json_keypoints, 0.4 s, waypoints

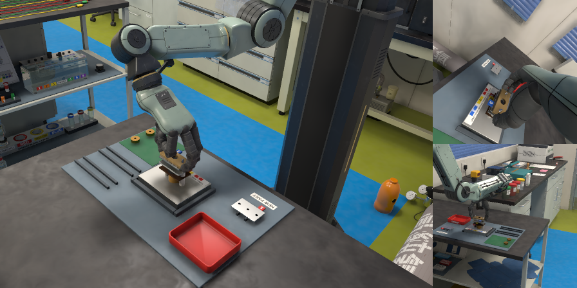R 580 9 101, 0 0 -100, -5 100 0, 67, tips 20 12 149, 30 99 150, 8 99 150, -13 48 76. Base. Camera 1066 585 641, -61 -57 -56, -71 70 8
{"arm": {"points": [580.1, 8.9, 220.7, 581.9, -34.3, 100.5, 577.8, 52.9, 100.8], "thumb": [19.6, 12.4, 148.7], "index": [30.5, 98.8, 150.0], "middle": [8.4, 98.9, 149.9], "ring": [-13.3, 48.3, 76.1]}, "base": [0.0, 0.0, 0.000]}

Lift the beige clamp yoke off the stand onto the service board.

{"arm": {"points": [580.0, 9.3, 234.2, 581.4, -26.4, 114.1, 578.0, 45.8, 114.4], "thumb": [19.6, 27.3, 147.7], "index": [30.5, 89.7, 149.1], "middle": [8.4, 90.9, 148.8], "ring": [-13.3, 49.6, 71.3]}}
